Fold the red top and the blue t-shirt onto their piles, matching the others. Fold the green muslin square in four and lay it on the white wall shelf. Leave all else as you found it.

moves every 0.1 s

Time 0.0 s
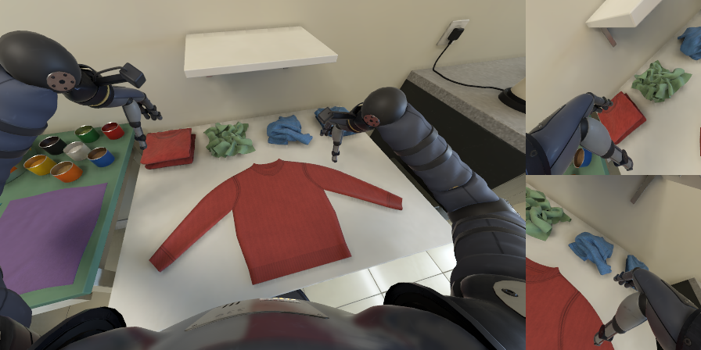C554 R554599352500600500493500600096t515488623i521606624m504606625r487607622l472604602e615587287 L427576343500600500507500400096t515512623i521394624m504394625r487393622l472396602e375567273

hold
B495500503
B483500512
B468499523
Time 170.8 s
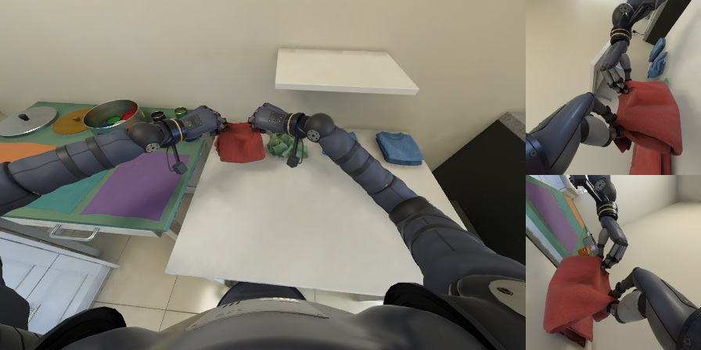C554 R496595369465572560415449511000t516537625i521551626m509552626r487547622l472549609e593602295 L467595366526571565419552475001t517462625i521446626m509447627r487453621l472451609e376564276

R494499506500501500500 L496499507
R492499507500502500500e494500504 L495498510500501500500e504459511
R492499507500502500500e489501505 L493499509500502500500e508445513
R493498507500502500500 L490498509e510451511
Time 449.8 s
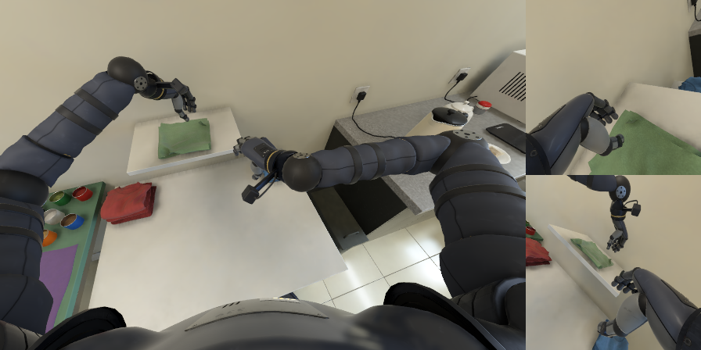C554 R490599333474590534444457571072t515503624i521591626m504590625r488591622l472592608e596566311 L437591384503599514478514404030t515475624i521431626m504431625r488431621l472429609e387569289

R510499501498498499500 L510506506
R511499501498498499500 L509507506
R511499501499498499500e511489494 L508508506
R511499502499498499500e512491493 L507507505
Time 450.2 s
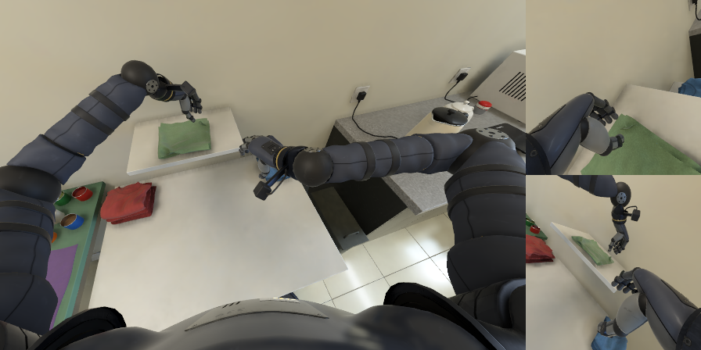C554 R494599333474591532441459570072t515503624i521591626m504590625r488591622l472592608e602562308 L441595387503599514478514403030t515475624i521431626m504431625r488431621l472429609e391570292

R510498502499498498500 L506507503
R510499502498498498500 L503507502
R511499502 L501507501
R511499503499499499500 L500507501
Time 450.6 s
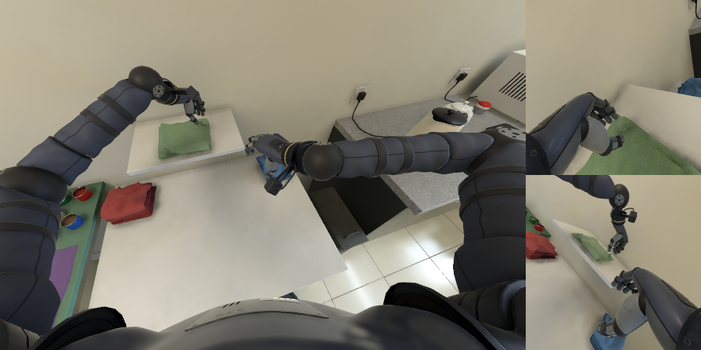C554 R499599334475592529439462569072t515503624i521591626m504590625r488591622l472592608e607560305 L442598388503599514478514403030t515475624i521431626m504431625r488431621l472429609e392571292

R511499502499498499500 L500507501
R511500502498498499500 L500507500
R511499503498498499500 L500507500
R510499503499498499500 L500506500
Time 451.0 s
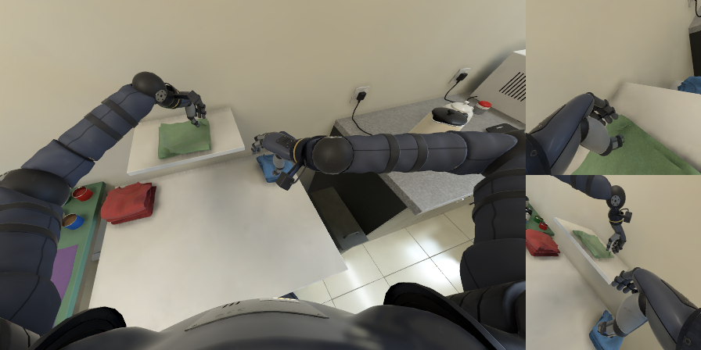C554 R504599336476593526436464568072t515503624i521591626m504590625r488591622l472592608e611558301 L442601388503599514478514403030t515475624i521431626m504431625r488431621l472429609e392573292

R509500503499498499500 L500505500
R507500502 L500504500
R505500501499499500500 L500503500
hold
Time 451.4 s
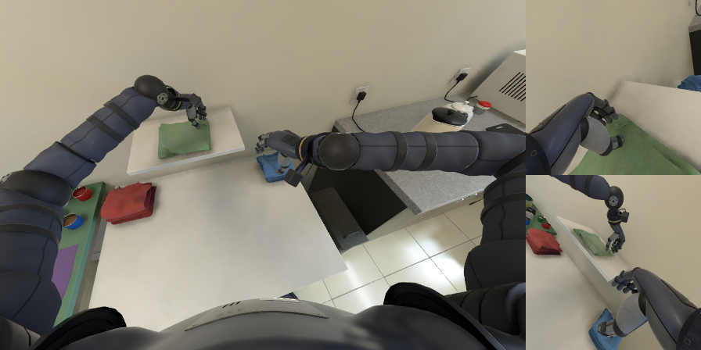C554 R506599336476594524435466567072t515503624i521591626m504590625r488591622l472592608e614557299 L442603388503599514478514403030t515475624i521431626m504431625r488431621l472429609e392574292

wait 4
L499501500
hold
hold
L500500500
hold
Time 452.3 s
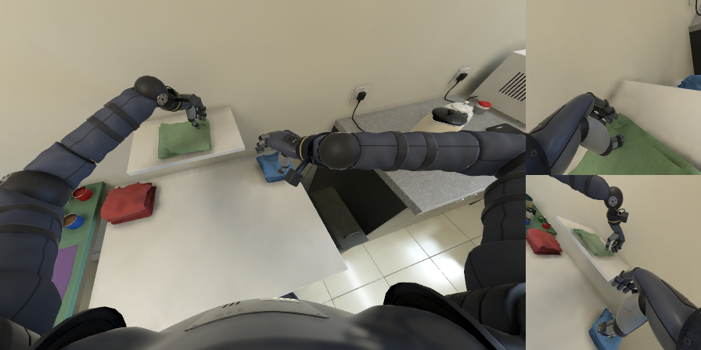C554 R506599336476594524435466567072t515503624i521591626m504590625r488591622l472592608e614557299 L442603388503599514478514403030t515475624i521431626m504431625r488431621l472429609e392574292

Lt500495500i500505500m500504500r500504500l500504500
Lt500494500i500506500m500505500l500505500
Li500506500r500504500
Lt500495500i500506500m500505500r500504500l500505500
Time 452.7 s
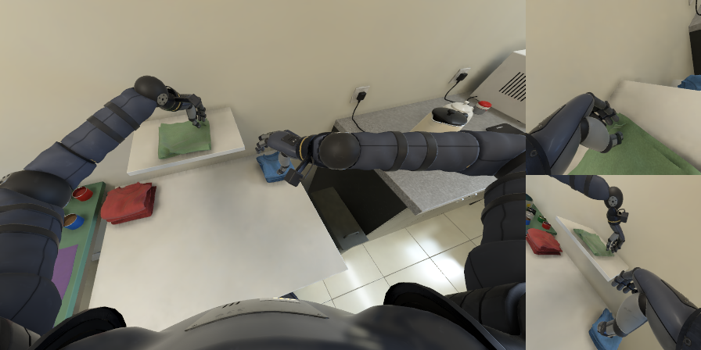C554 R506599336476594524435466567072t515503624i521591626m504590625r488591622l472592608e614557299 L442603388503599514478514403019t515470624i521437626m504436625r488435621l472433609e392574292

Lt500496500i500506500m500505500r500504500l500505500
Lt500496500i500506500m500505500r500504500
Lt500496500i500506500m500505500r500504500l500504500
Lt500496500i500506500m500505500r500504500l500505500
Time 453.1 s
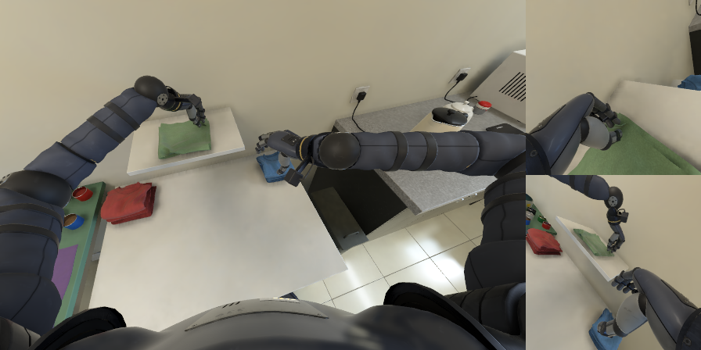C554 R506599336476594524435466567072t515503624i521591626m504590625r488591622l472592608e614557299 L442603388503599514478514403007t515465624i521444626m504442625r488440621l472439609e392574292

Lt500496500i500506500m500505500r500505500
Lt500495500i500507499m500505500r500505500l500505500
Lt500495500i500507498m500505500r500505500l500505500
Lt500495500m500505500r500505500l500505500
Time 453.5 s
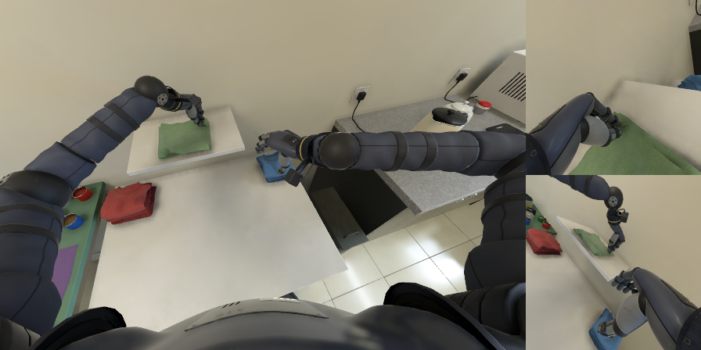C554 R506599336476594524435466567072t515503624i521591626m504590625r488591622l472592608e614557299 L442603388503599514478514403000t515462625i521449626m504448625r488446622l472445609e392574292

L500501500t500493500m500506500r500505500l501505500
Lt500496499i499502499m500501500r500506500l501505500
L500501499t501491497i499505498m501501499
Lt502487495i499509497m501502498
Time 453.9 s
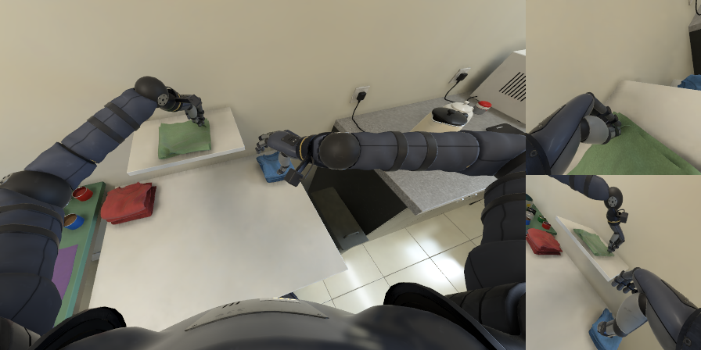C554 R506599336476594524435466567072t515503624i521591626m504590625r488591622l472592608e614557299 L442603388503599514478514403000t514459625i521449626m504451625r488452622l473451609e392574292

Lt502485495i499509497
L500501500
hold
Lt503489496
L501500499
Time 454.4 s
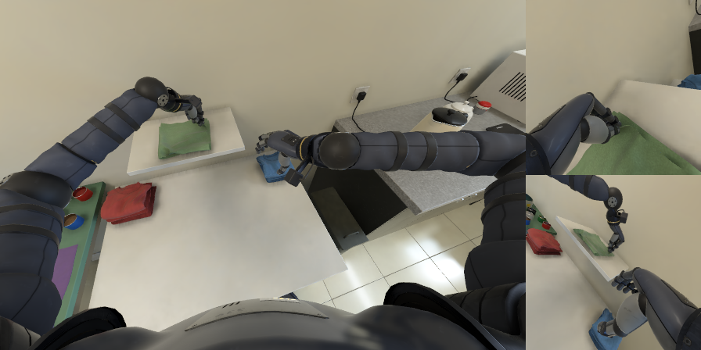C554 R506599336476594524435466567072t515503624i521591626m504590625r488591622l472592608e614557299 L442604388503599514478514403000t513457624i521450626m504451625r488453622l473451609e392574292

hold
hold
hold
L500500502501499500500
L500500504
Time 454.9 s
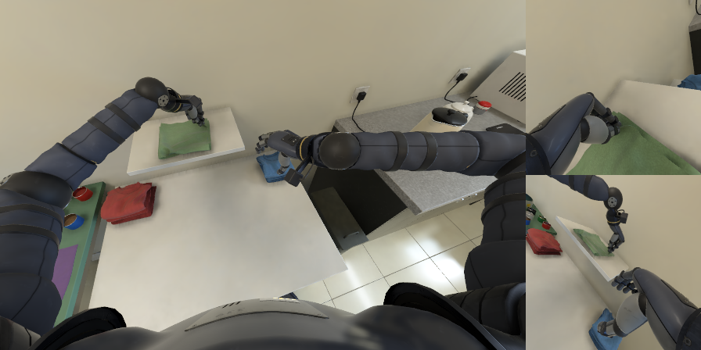C554 R506599336476594524435466567072t515503624i521591626m504590625r488591622l472592608e614557299 L442604388503599514479515403000t513457624i521450626m504451625r488453622l473451609e392574292

L501501506502498499500
L501500508503497499500
L502500508504497499500
L502501509504497500500
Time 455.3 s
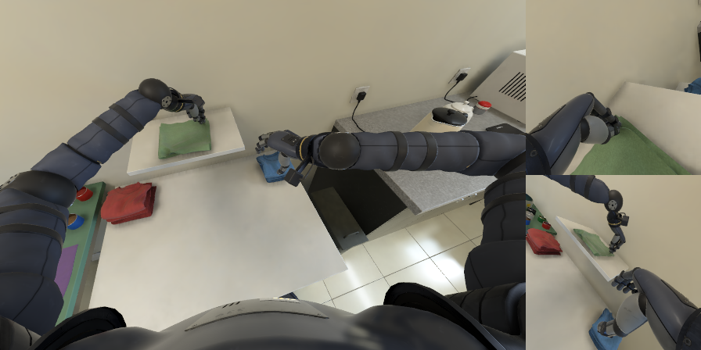C554 R506599336476594524435466567072t515503624i521591626m504590625r488591622l472592608e614557299 L443604392503598518482519403000t513457624i521450626m504451625r488453622l473451609e394575293

L501501508503497500500
L501500508503498499500
L501499507503498499500
L501500505503498500500
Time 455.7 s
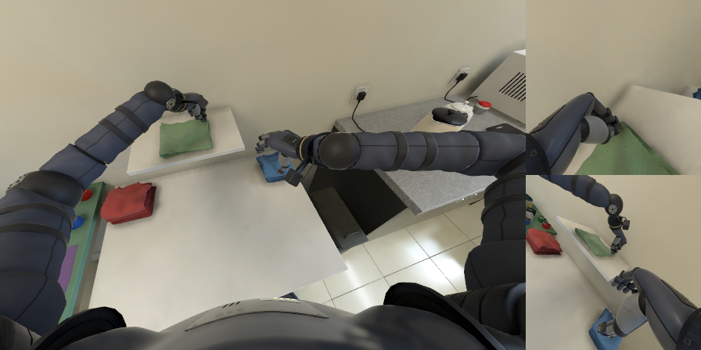C554 R506599336476594524435466567072t515503624i521591626m504590625r488591622l472592608e614557299 L443604395504597522485522404000t513457624i521450626m504451625r488453622l473451609e395576293

hold
hold
L500499500
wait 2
L500499501502498500500t503494498i500503499m500498500r499496500l499496501
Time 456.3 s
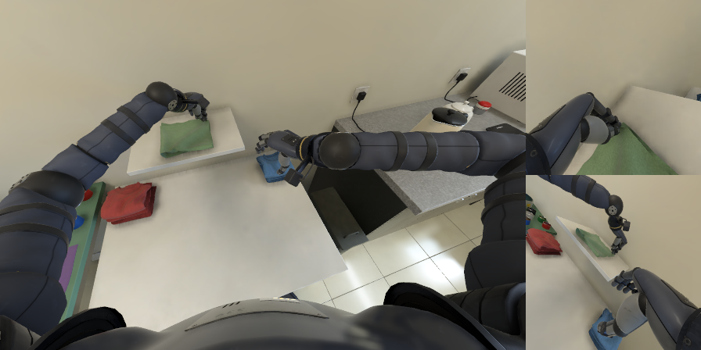C554 R506599336476594524435466567072t515503624i521591626m504590625r488591622l472592608e614557299 L443604396503597524487524404000t513457624i521450626m504451625r488453622l473451609e396577294

L500499502504495500500t502505499i500492501m500492500r500492500l499489501
L500499503504494499500t502512500i500488500m500491500r500482502l499486501
L500498503504495499500t502513500i500486500m500491500r500487500l500491500
L500498502505495500500i500489498m500490501l501495499
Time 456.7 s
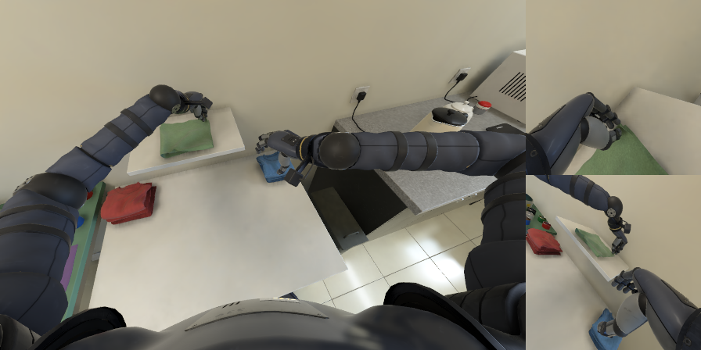C554 R506599336476594524435466567072t515503624i521591626m504590625r488591622l472592608e614557299 L443603397502595530494530405010t515466624i521441626m504443624r488438623l472438610e396578293

L500499502505495500500t500504500i500495499m500494501l501496499
L499499502505495500500
L500499502505495500500i500501500
L501500503505494500500t500499500
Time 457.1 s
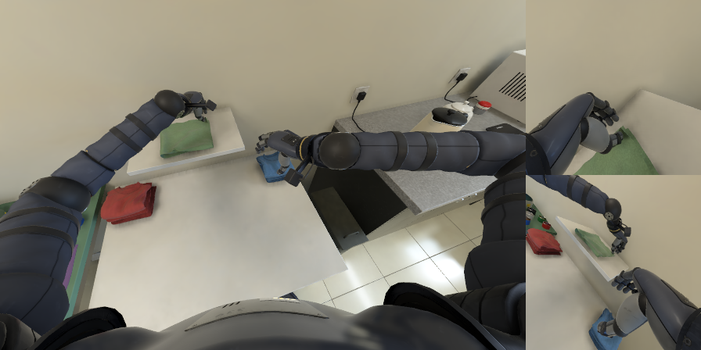C554 R506599336476594524435466567072t515503624i521591626m504590625r488591622l472592608e614557299 L443603399499593537501537407019t515470624i521436625m504437625r487437621l473435609e397581293

L501500503505493500500
L501500503505493501500
L500500503505493501500e504503502
L500500502506493501500
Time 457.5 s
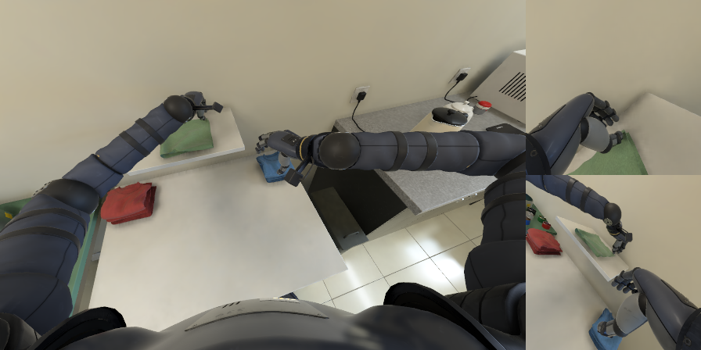C554 R506599336476594524435466567072t515503624i521591626m504590625r488591622l472592608e614556299 L443602400495590543510544411018t515469624i521437625m504437625r487437621l473434609e399583293

L501500501506493501500
L501501500503496500500
L500501500
L499503500
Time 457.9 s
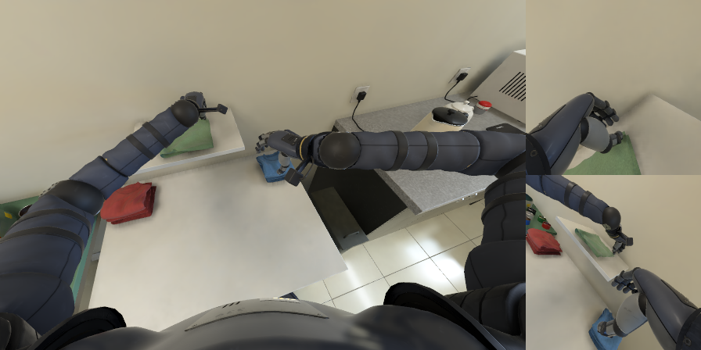C554 R506598336476594524435466567072t515503624i521591626m504590625r488591622l472592608e614556299 L443602401491588548515548414018t515469624i521437625m504437625r487437621l473434609e400584294

R500500500 L500503500
L500502500
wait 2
L500500499
hold
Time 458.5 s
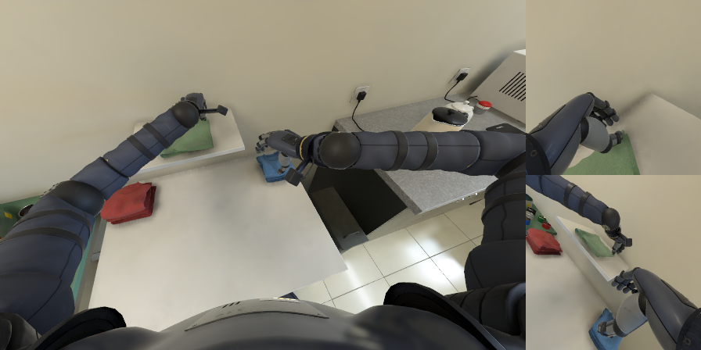C554 R506598336476594524435466567072t515503624i521591626m504590625r488591622l472592608e614556299 L443603401491588547515548414018t515469624i521437625m504437625r487437621l473434609e401585294

hold
Lt500501501
hold
L500499500t500506501i500495501m500495500r500495500l500495500
L500496500t500510500i500494500m500493500r500493500l500493500
L500491500t500511500
L500486498
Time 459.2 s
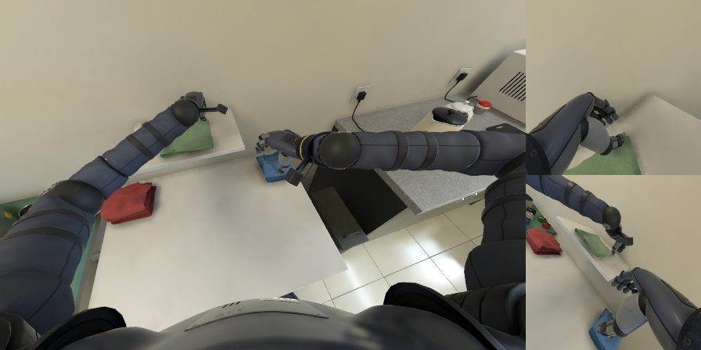C554 R506598336476594524435466567072t515503624i521591626m504590625r488591622l472592608e614556299 L443602401491588547515548414028t515475625i521432625m504432625r487431621l473429609e401584294

L500482496499501500500t500501500
L498482491497504500500t500498500
L496483487495505499500t500497500
L492486481494506499500
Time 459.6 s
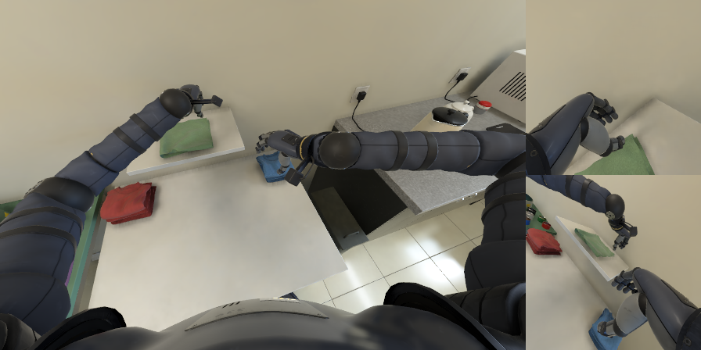C554 R506599336476594524435466567072t515503624i521591626m504590625r488591622l472592608e614556299 L442594397494589544512545411033t515478625i521431625m504430625r487430621l473428609e397580293

L490487477494506499500
L489489475494506500500
L489490474494506500500e479488485
L489490475494505499500e480487485
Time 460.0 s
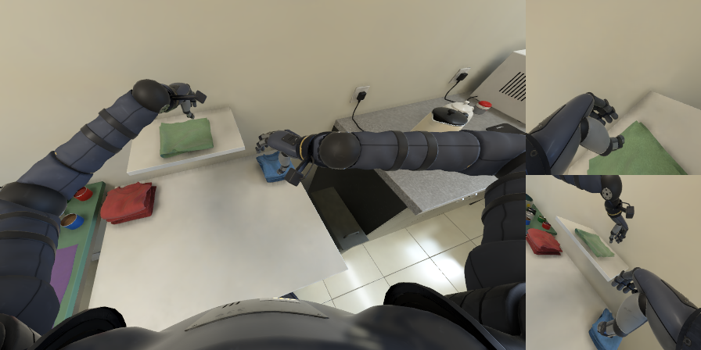C554 R506598336476594524435466567072t515503624i521591626m504590625r488591622l472592608e615556299 L439590388497593538505538408032t515477625i521431625m504430625r487430621l473428609e388576287

L490491477495505499500
L490492478496505500500
L490493478496504500500
L489493478496504500500
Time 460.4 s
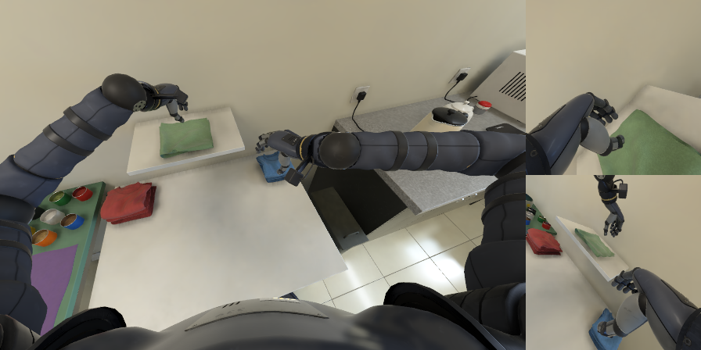C554 R506599336476594524435466567072t515503624i521591626m504590625r488591622l472592608e615556299 L434586376500595531498531405032t515477625i521431625m504430625r487430621l473428609e381573280

L489493478496504500500
L489495479496504500500
L490496481496504500500
L492497485497503500500
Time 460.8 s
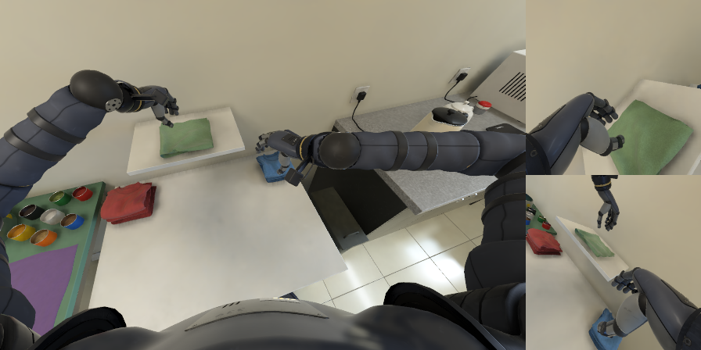C554 R506599336476594524435466567072t515503624i521591626m504590625r488591622l472592608e615556299 L429584367502597526492526404032t515477625i521431625m504430625r487430621l473428609e376570273

L494498490498502500500
hold
L500500499
hold
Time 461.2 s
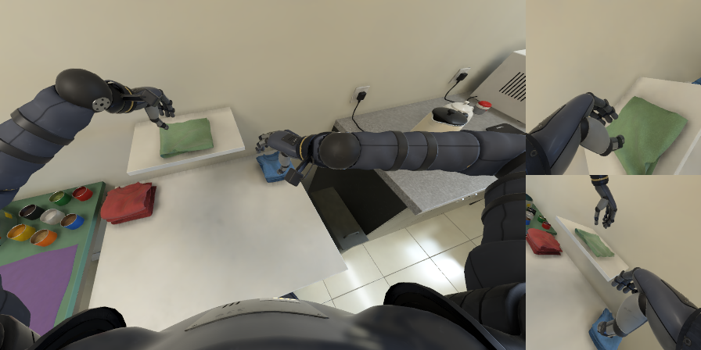C554 R506599336476594524435466567072t515503624i521591626m504590625r488591622l472592608e615556299 L428584364502597524490524403032t515477625i521431625m504430625r487430621l473428609e374569271

hold
R502499499t500496500i500504500m500504500r500504500l500504498 L499499495t500504500i500495500m500496500r500496500l500496500
R504499498500500499500t500488500i500512500m500513500r500513500l500508496 L497498488t500512500i500487500m500488500r500487500l500488500
R508499497500501499500t500485499i500512500m500515500l499512494 L495496480t500520500i500480500m500480500r500482500l500483500
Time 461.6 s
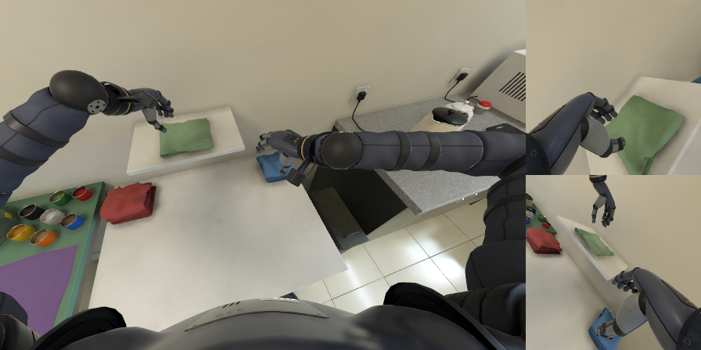C554 R508598336477594524434466568089t515495625i521599626m504598626r488599622l473594607e615556298 L427583361502597524490524403046t515483625i521422625m504422626r487422622l472420609e373568269

R510499496r500509499 L493496473t500525500i500475500m500477500r501480501l500480497
R512499496499501500500i500504499r500505499 L492496469t501523499i500478500m500476500r500475500l500482494
R513499496499501499500e510493490 L492496468t500517498m500483500
R513499496499501499500 L491497468i500493499m500490499l500492496
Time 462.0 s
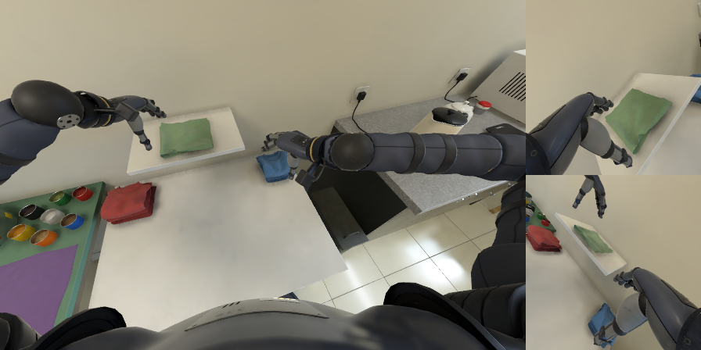C554 R513598334478595524435467569096t515488623i521605624m504606626r488606621l472601604e619555294 L423581348502597524490525404096t515510624i521397625m504395626r487395622l472399604e367565258

R512498496r500501500l500503498 L490498469i500497499l500496498
R513499496499501499500 L489499469
R513499497 L489499469
R513499496499502500500 L489500469
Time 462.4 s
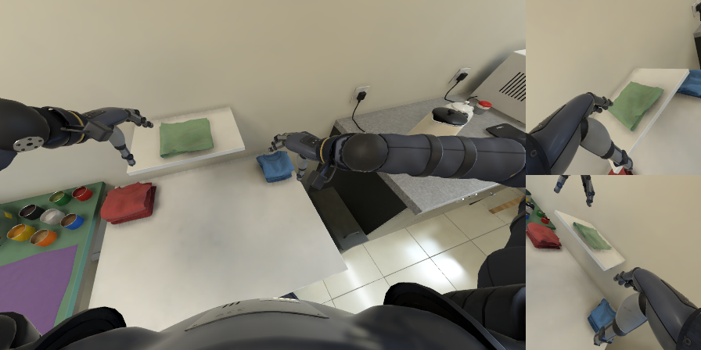C554 R518598333479595523436469570096t515488623i521606624m504606625r488607621l473601604e623553289 L419581335502597524490524404096t515512623i521394624m504393625r487394622l472396602e363558242

R513498496 L488500470
R513498496500501499500 L487501470500499500500
R513499497499501499500 L487502470
R513499496499501499500 L486503470499499500500e507474455
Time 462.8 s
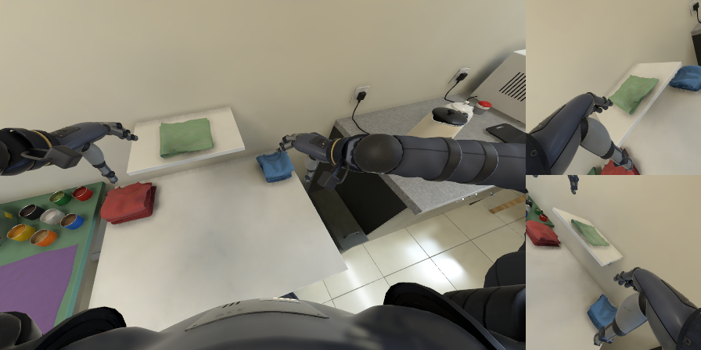C554 R523597331480595523437470572096t515488623i521606624m504606625r488607621l473601604e627553283 L414582323502597525491525404096t515512623i521394624m504393625r487394622l472396602e363546223

R513499496499501499500 L485504471499499500500
R513499496 L485505471500499500500
R513499497500501499500 L485507471500499500500
R512499497500501499500 L484507471500498500500
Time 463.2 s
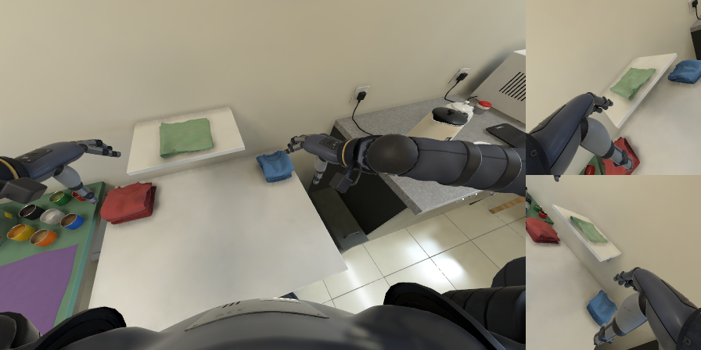C554 R530597330482596522438471573096t515488623i521606624m504606625r488607621l473601604e630552277 L407584309501597525493525403096t515512623i521394624m504393625r487394622l472396602e369535204

R512499496499501500500 L483508472
R512499496499501500500 L483509474
R511499497499501499500 L484508477
R509499498 L487506482499499499500
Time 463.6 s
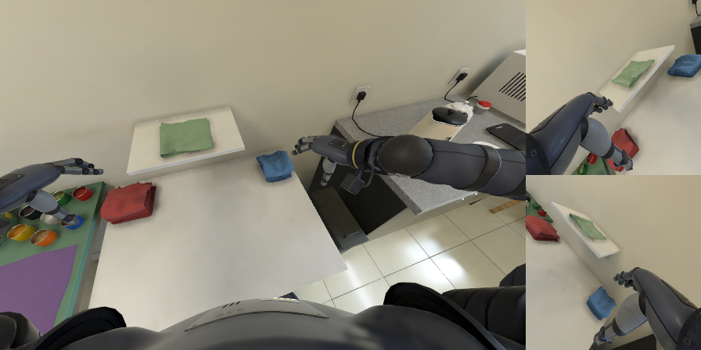C554 R534596328482596521439472574096t515488623i521606624m504606625r488607621l473601604e633552272 L400587298501597525494525403096t515512623i521394624m504393625r487394622l472396602e379526189

R506499499500501500500 L491505488
R503500500500501500500 L495503495
Le500503498
hold
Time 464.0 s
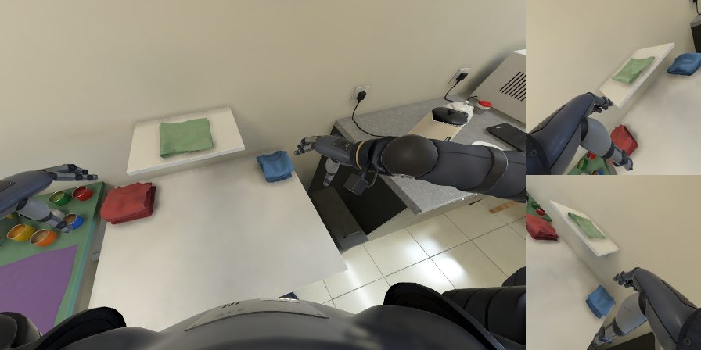C554 R536596328483596522439472575096t515488623i521606624m504606625r488607621l473601604e634552269 L398588296502597524495524403096t515512623i521394624m504393625r487394622l472396602e382524186

L500500500
hold
hold
hold
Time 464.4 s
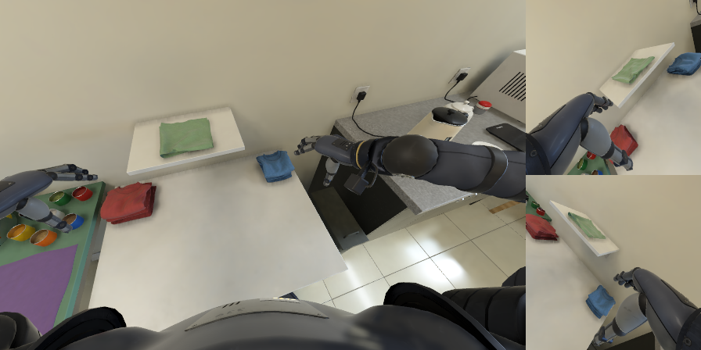C554 R536596328483596522439472575096t515488623i521606624m504606625r488607621l473601604e634552270 L398588296502597524495524403096t515512623i521394624m504393625r487394622l472396602e382525186

hold
hold
hold
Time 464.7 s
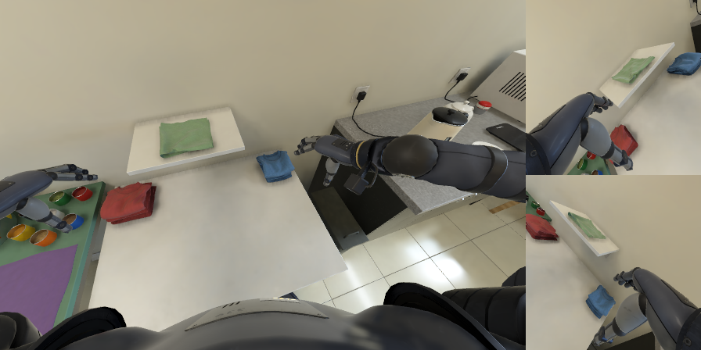C554 R536596328483596522439472575096t515488623i521606624m504606625r488607621l473602604e634552269 L398588296502597524495524403096t515512623i521394624m504393625r487394622l472396602e382525186

hold
hold
hold
hold
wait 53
done
